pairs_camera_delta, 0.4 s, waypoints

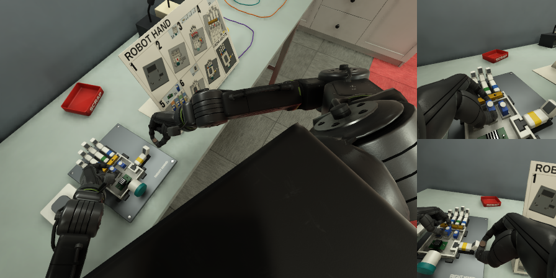R -142 3 557, -41 71 57, -67 -66 34, 10, tips 13 24 104, 13 55 105, 5 38 53, -9 36 47, -18 35 43. L -281 90 596, 28 -6 96, 85 48 -21, 9, tips 13 -24 104, 14 -55 105, 5 -38 52, -9 -35 47, -18 -35 43. Base. Camera 619, 0 -46 -89

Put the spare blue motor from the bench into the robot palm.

R: position x=+0 y=+0 z=+0 grip=-10 thumb thumb_x=+1 thumb_y=+11 thumb_z=-3 index index_x=+1 index_y=-11 index_z=-3 middle middle_x=+0 middle_y=+0 middle_z=+0 ring ring_x=+0 ring_y=+0 ring_z=+0 little little_x=+1 little_y=-1 little_z=+1 | L: position x=+0 y=+5 z=+4 rotation rx=+0.4 ry=+0.5 rz=+0.9 grip=-9 thumb thumb_x=+1 thumb_y=-11 thumb_z=-3 index index_x=+1 index_y=+10 index_z=-3 middle middle_x=+0 middle_y=+0 middle_z=+0 ring ring_x=+0 ring_y=+0 ring_z=+0 little little_x=+0 little_y=+0 little_z=+0
